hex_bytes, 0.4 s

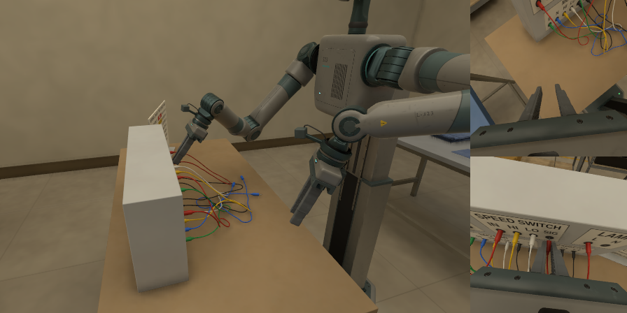R -226 439 978, -55 82 -18, -31 0 95, 12. L 158 401 568, -33 94 7, 20 0 98, 34. Base. Camera 646, 0 40 92, 100 -1 0

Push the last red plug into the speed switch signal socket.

8A27FC86F800800800FFF7FD8047FB800800800BB2800800800
